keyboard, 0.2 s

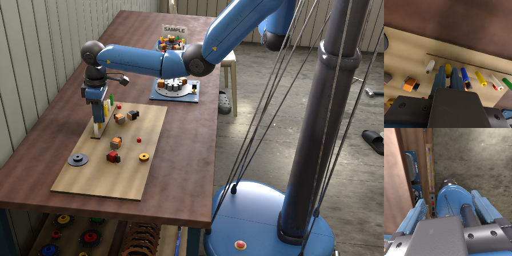R 304 676 1756, 0 100 0, 99 0 12, 94. L -267 725 1136, 0 100 -1, 2 1 100, 14. Base. Camera 783, 3 55 83, 100 -5 0

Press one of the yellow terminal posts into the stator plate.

L> x14
